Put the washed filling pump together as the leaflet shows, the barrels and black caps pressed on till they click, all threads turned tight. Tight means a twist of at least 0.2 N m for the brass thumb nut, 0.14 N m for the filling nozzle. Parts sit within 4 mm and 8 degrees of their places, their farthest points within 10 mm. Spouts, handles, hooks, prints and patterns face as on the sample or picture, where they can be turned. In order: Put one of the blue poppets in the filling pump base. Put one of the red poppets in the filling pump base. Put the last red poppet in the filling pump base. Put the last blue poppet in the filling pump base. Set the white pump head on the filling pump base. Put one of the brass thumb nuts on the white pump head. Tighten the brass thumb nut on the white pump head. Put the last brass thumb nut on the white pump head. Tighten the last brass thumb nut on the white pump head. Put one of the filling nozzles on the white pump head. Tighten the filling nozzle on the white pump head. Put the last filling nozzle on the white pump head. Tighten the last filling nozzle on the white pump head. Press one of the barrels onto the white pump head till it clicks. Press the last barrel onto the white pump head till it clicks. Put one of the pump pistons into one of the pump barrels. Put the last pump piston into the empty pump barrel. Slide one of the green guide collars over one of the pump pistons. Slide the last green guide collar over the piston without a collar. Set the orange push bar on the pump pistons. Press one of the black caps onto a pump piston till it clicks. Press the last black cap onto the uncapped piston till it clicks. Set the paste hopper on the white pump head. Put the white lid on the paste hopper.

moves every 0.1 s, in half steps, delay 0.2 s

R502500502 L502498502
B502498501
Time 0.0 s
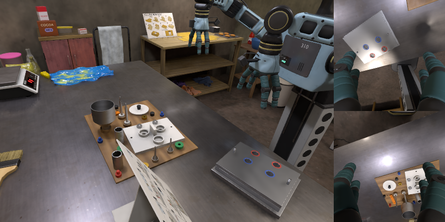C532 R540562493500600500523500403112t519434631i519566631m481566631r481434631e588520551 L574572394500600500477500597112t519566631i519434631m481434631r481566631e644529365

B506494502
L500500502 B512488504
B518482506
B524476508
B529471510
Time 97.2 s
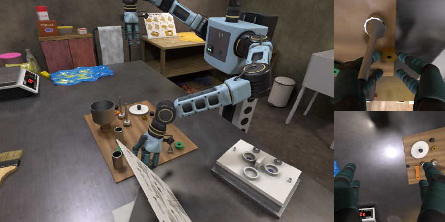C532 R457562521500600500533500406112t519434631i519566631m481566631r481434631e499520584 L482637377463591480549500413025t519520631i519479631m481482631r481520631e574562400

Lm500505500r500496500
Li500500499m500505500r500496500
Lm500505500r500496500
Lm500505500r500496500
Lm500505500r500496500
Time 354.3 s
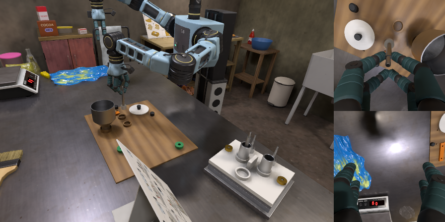C532 R412562539500600500534500406112t519434631i519566631m481566631r481434631e454521602 L453601456499600499448499415005t518509631i519488631m481494630r481504630e522562422

L611462426t500477487i500536476m500531478r500469477
L613468426t500475485i500539472m500534474r500467473
L613472426
L613474426499502496500
L613472426r500467474
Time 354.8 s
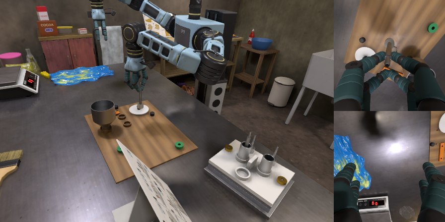C532 R412562539500600500534500406112t519434631i519566631m481566631r481434631e454521602 L479591438499600500448499415004t519508630i519488631m481494630r481504630e549557414

L613472426
L613472426
L613472426
L613472426
L613472426e595482548
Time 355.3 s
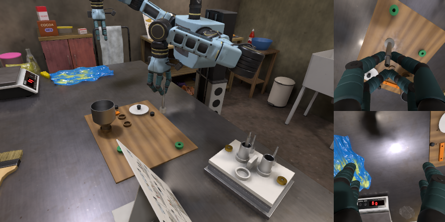C532 R412562539500600500534500406112t519434631i519566631m481566631r481434631e454521602 L503585421500600500447499415004t519508630i519488631m481494630r481504630e577550418

L613472426e583488549
L613474426e574480553
L613474428e569460559
L613472426e559444563
L613470426e545434561
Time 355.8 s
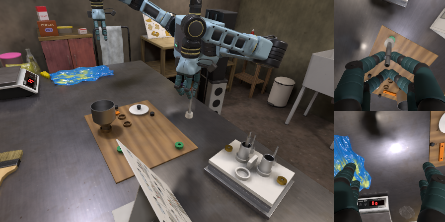C532 R412562539500600500534500406112t519434631i519566631m481566631r481434631e454521602 L528579404500600500447500415004t519508630i519488631m481494630r481504630e597545430

L613470426e533450550
L613470426
L613474426
L615480426500502498500e506482517
L615490426e499478510
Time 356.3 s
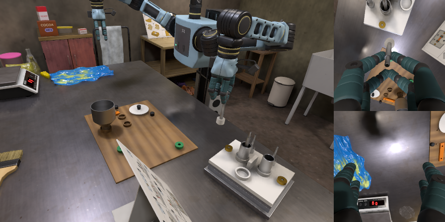C532 R412562539500600500534500406112t519434631i519566631m481566631r481434631e454521602 L552573387500600500447500415004t519508630i519488631m481494630r481504630e605536440

L613502426
L608526431
L596550436
L569570456
L541572474
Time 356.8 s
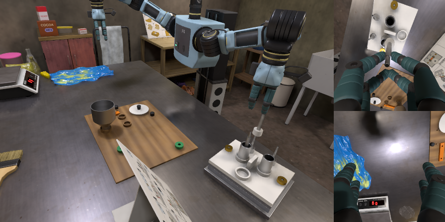C532 R412562539500600500534500406112t519434631i519566631m481566631r481434631e454521602 L574575373500600501446501416004t519508630i519488631m481494630r481504630e605534441

L517552492
hold
hold
Lt500481489i500534478m500528481r500473481
Lt500487494i500526486m500520489r500481489
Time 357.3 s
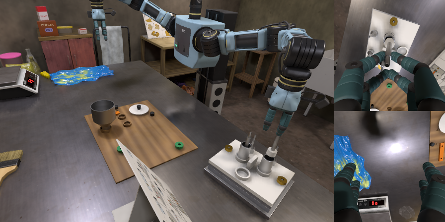C532 R412562539500600500534500406112t519434631i519566631m481566631r481434631e454521602 L581586368501600500446501416004t519508630i519488631m481494630r481504630e605537440

L502500502t500489495i501522489m500516491r500485491
L502504502500500498500
L500508502502500498500r500484491
L500510500
L500510500502500500500
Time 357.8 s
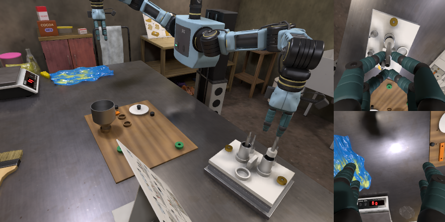C532 R412562539500600500534500406112t519434631i519566631m481566631r481434631e454521602 L581587368501600500446501416005t519509631i519488631m481494630r481505630e605537440

L500512500502500500500
L500512502
L501512504
L501512504
L501512504
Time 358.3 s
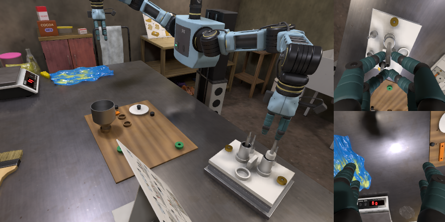C532 R412562539500600500534500406112t519434631i519566631m481566631r481434631e454521602 L581590367502600502446503416005t519509631i519488631m481494630r481505630e604537439

L502512502
L502514502
L502514502
L500514502t500486493i501526486m500520488r500480488
L500514502t500483492i501529483m500523486r500476485
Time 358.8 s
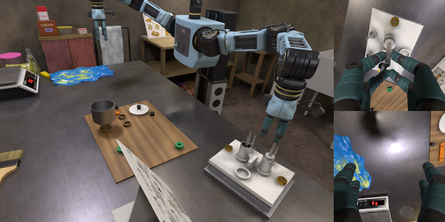C532 R412562539500600500534500406112t519434631i519566631m481566631r481434631e454521602 L581593367502600502446503416005t519509631i519488631m481494630r481505630e604538439

L500514502t500481490i501532480m500527483r500473482
L502514502t500479488i501535476m500529479r500470478
L502512502t500476486i501538473m500532476r500468475
L502512502i501539471m500534474r500467473
L500514502t500476486r500467474
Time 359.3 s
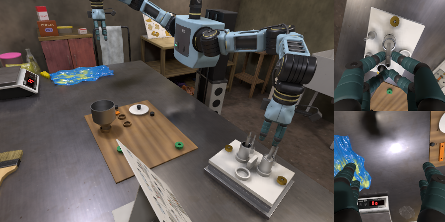C532 R412562539500600500534500406112t519434631i519566631m481566631r481434631e454521602 L581596367502600502446503416004t519508630i519488631m481494630r481504630e605538439

L500514502
L500514502
L502514502
L503514504
L503514504
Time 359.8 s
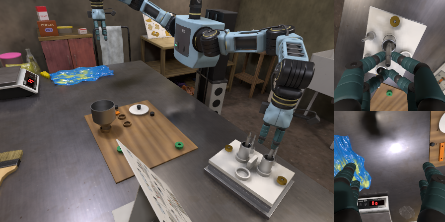C532 R412562539500600500534500406112t519434631i519566631m481566631r481434631e454521602 L581599367502600502446503416004t518508630i519488631m481494630r481504630e604539439

L500512502e502510500
L500512502
L500514502
L502514502
L502514502
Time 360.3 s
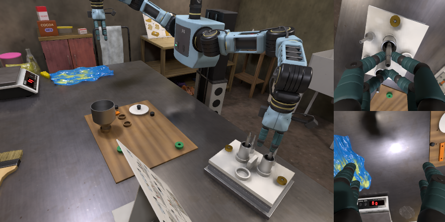C532 R412562539500600500534500406112t519434631i519566631m481566631r481434631e454521602 L581602367502600502446503416004t518508630i519488631m481494630r481504630e605540438

L502514502
L500514502
L500514502
L500514502
L502514502
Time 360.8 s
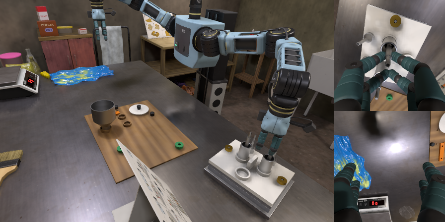C532 R412562539500600500534500406112t519434631i519566631m481566631r481434631e454521602 L581606367502600502446503416004t518508630i519488631m481494630r481504630e605541438

L503514504
L502516502
L502500500500500500500
hold
hold
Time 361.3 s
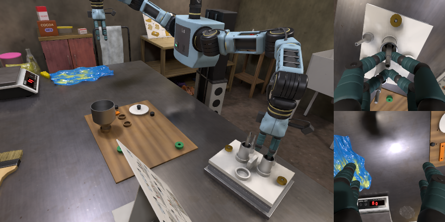C532 R412562540500600500534500406112t519434631i519566631m481566631r481434631e454521602 L581607368502600501446502416004t518508630i519489631m481494630r481504630e605541438

hold
hold
hold
Lt500477487i501537474m500532476r500468476
L502500502t500488495i500520490m500517491r500483490
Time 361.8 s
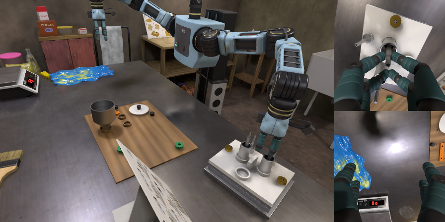C532 R412562539500600500534500406112t519434631i519566631m481566631r481434631e454521602 L581606367502600501446502416004t518508630i519488631m481494630r481504630e605541438

L502496502t500501500i500499500m500499500r500501500
L502496502498500500500t500502500i500498500m500498500r500502500
Lt500504500i500496500m500496500r500504500
Lt500510500i500491500m500490500r500512500
Lt500511500i500490499m500489500r500512500
Lt500507501i500496500r500510501
Lt500502500i500501500m500495501
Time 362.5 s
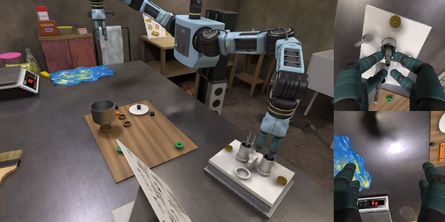C532 R412562539500600500534500406112t519434631i519566631m481566631r481434631e454521602 L581606367502600501446502416026t518520631i519478631m481484630r481516630e605541439

Li500502500
Lr500502500e502512498
Le506528499
Le508544499
Le506550497
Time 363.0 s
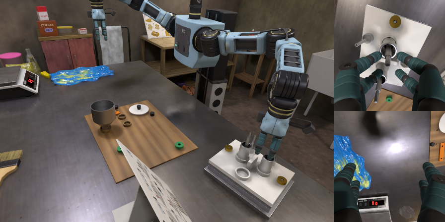C532 R412562539500600500534500406112t519434631i519566631m481566631r481434631e454521602 L581606367502600501446502416025t518520631i519479631m481480631r481520631e605542439

Le503552495
Le501546496
hold
hold
hold
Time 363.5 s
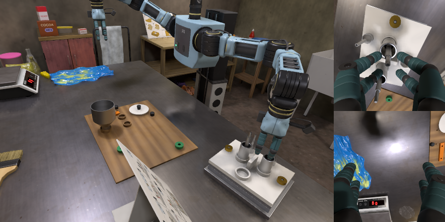C532 R412562539500600500534500406112t519434631i519566631m481566631r481434631e454521602 L581606367502600501446502416025t518520631i519479631m481480631r481520631e607552439

hold
L500478502
L499456504t500506500i500494500m500493500r500506500
L489432512502502502500t500512500i500488500m500488500r500512500
L475422522503506506500
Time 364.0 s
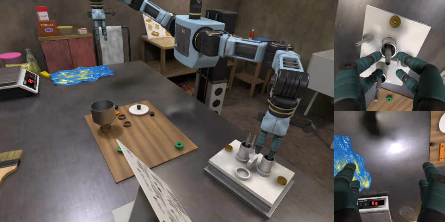C532 R412562539500600500534500406112t519434631i519566631m481566631r481434631e454521602 L581601367502600501446502416031t518523631i519477631m481477632r481523631e607552439

L449432537505508507500e501478504
L422452553505508509500
L406476565507508509500
L398494568507508509500
L397508571505508509500
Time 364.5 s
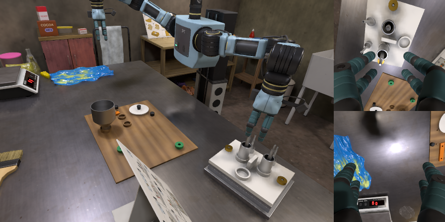C532 R412562539500600500534500406112t519434631i519566631m481566631r481434631e454521602 L568590375498600503442501419048t518532631i519468631m481468631r481532631e607548439

L397516571505508509500
L397520571505508509500e490510487
L399524570507506509500e485512482
L398530568507508509500e481514476
L400538568507508509500
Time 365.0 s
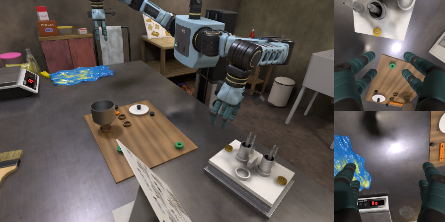C532 R412562539500600500534500406112t519434631i519566631m481566631r481434631e454521602 L543594392492599508437501422048t518532631i519468631m481468631r481532631e606549438

L404548566507508509500
L410558563507508509500
L419572557507508509500
L428586552507508509500
L443600542507508509500e468510472
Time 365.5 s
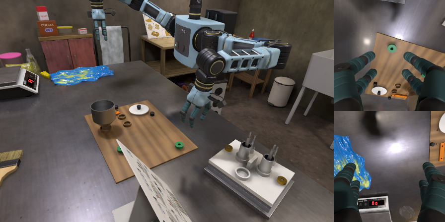C532 R412562539500600500534500406112t519434631i519566631m481566631r481434631e454521602 L524605404488598513432501426048t518532631i519468631m481468631r481532631e600550431

L458608532505508509500e470512476
L476600519505506509500
L489584512503504508500
L499552506
L501524506500502502500
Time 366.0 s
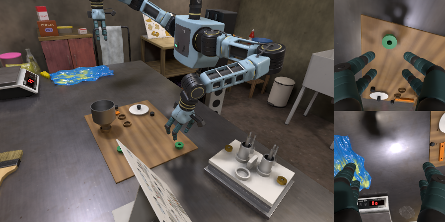C532 R412562539500600500534500406112t519434631i519566631m481566631r481434631e454521602 L515627410483597519428501430048t518532631i519468631m481468631r481532631e594552426

hold
hold
hold
L500514502
L500528502
L502538502
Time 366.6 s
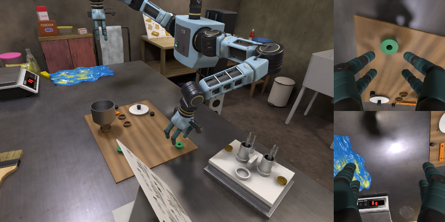C532 R412562539500600500534500406112t519434631i519566631m481566631r481434631e454521602 L515630410482597519428500431048t518532631i519468631m481468631r481532631e593552426

L500538502498500500500
L503526504
hold
hold
Lt500495500i500505500m500506499r500495500
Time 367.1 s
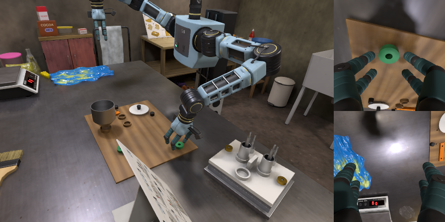C532 R412562539500600500534500406112t519434631i519566631m481566631r481434631e454521602 L515637410482597519428500431048t518532631i519468631m481468631r481532631e591552424

L500498502
Lt500495500i500505500m500505500r500495500
Lt500495500i500505500m500505500r500495500
Lt500495500i500505500m500504500r500495500
Lt500495500i500505500m500505500r500495500
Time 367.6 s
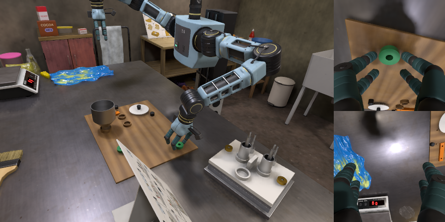C532 R412562539500600500534500406112t519434631i519566631m481566631r481434631e454521602 L515637410482597518428500431039t518527631i519472631m481473631r481528631e591552424

Lt500498500i500502500m500505500r500495500
Lt500501500i500499500m500505500r500495500
Lm500505500r500495500
Lm500505500r500495500
Li500501500m500504500r500495500
